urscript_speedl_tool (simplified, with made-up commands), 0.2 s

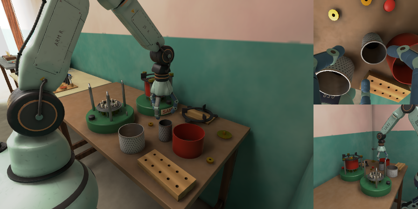R 16 366 701, -1 100 0, 63 1 -77, 81, tips 0 -48 146, 42 24 146, -42 24 147. Base. Camera 506, -1 43 90, 100 2 0

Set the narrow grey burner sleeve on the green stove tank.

speedl(in_tool([0.015, 0.061, 0.082, 0.00, 0.00, 0.00]), a=5)
rq_move(108)
set_thumb([0.000, 0.000, 0.000])
set_index([0.000, 0.000, 0.000])
set_middle([0.000, 0.000, 0.000])
set_base([0.000, 0.000, 0.00])
